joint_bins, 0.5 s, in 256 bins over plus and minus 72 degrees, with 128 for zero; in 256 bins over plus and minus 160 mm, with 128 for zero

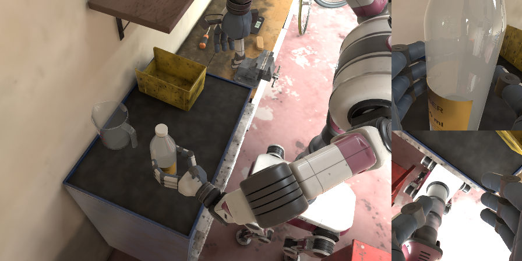R joints 133 -10 70 60 -40 -91 111, 461 121 375, -1 0 -100, 66 -75 0, 53, tips 0 -36 145, 23 35 146, 0 35 146, -23 35 146. L joints 119 51 -6 114 113 -76 -101, 543 376 133, 94 -33 0, -33 -94 0, 67, tips 0 46 145, 23 -39 147, 0 -39 147, -23 -39 146. Torso joints 336. Camera 326 771 957, 17 -53 -83, -92 -38 5

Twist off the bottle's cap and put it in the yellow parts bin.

125 124 126 124 127 130 159 109 128 128 128 128 128 128 128 128 128 128 128 128 122 114 136 140 118 126 120 107 128 128 128 128 128 128 128 128 128 128 128 128 128
